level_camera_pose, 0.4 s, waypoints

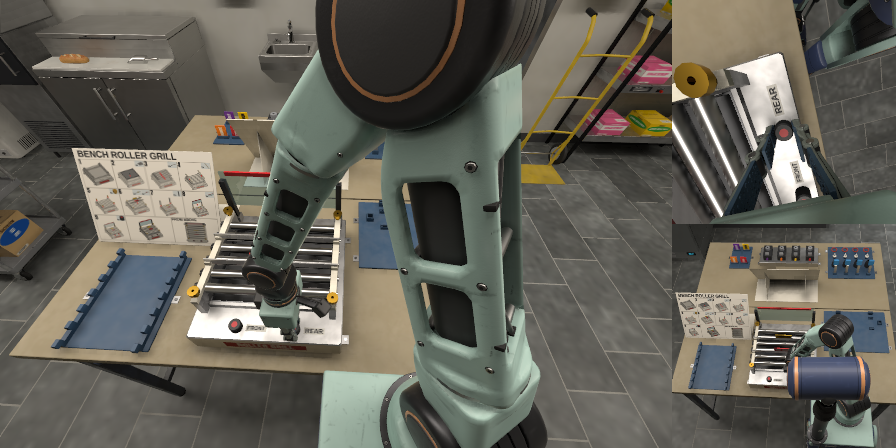R -101 633 221, 0 100 -1, -5 -1 -100, 29. Base. Head 3 50. Camera 717, 0 76 65, 100 0 0
R475658305500600499495499400029 B500500500 E500500

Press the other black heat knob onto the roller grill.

R475658305500600499495499400044
